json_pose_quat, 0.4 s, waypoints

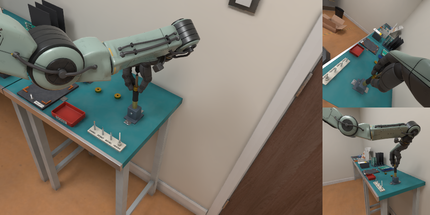R 615 -300 151, 0 0 -100, 30 95 0, 10, tips 20 41 148, 31 70 149, 8 69 149, -14 51 67. Camera -31 -483 702, 72 10 -69, 25 -96 13
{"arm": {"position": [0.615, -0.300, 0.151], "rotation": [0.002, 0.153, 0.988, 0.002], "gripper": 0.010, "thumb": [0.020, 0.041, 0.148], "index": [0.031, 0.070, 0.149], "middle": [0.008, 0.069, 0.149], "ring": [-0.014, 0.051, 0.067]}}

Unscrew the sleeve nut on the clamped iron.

{"arm": {"position": [0.615, -0.299, 0.151], "rotation": [-0.001, 0.131, 0.991, 0.000], "gripper": 0.013, "thumb": [0.020, 0.039, 0.148], "index": [0.031, 0.072, 0.150], "middle": [0.008, 0.071, 0.150]}}
